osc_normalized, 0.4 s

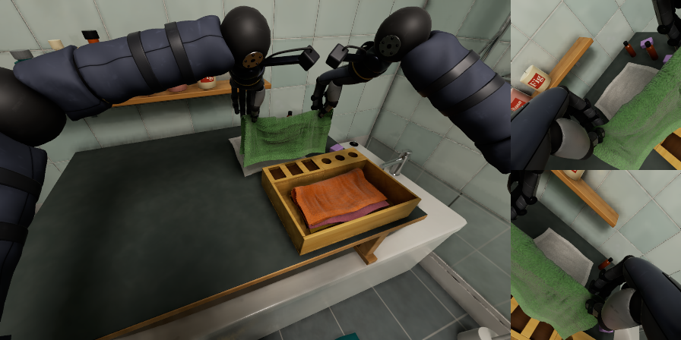R 626 -178 245, 13 2 -99, 92 36 13, 0, tips 18 44 122, 24 60 126, 4 59 125, -13 53 122, -28 55 109. L 596 2 245, 13 4 -99, -99 3 -12, 0, tips 17 -47 121, 21 -62 126, 3 -59 125, -13 -54 122, -28 -57 109. Base. Head 0 40. Camera 135 -2 461, 76 0 -64, 0 -100 0

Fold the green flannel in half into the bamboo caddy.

[0.004, 0.010, -0.002, 0.000, 0.000, 0.000, 1.00, 0.000, 0.000, 0.000, 0.000, 0.000, 0.000, 0.000, 0.000, 0.000, 0.000, 0.000, 0.000, 0.000, 0.000, 0.000, 0.000, 0.005, 0.000, 0.000, 0.000, 0.000, 1.00, 0.000, 0.000, 0.000, 0.000, 0.000, 0.000, 0.000, 0.000, 0.000, 0.000, 0.000, 0.000, 0.000, 0.000, 0.000, 0.000, 0.000, 0.003, 0.000, 0.000]
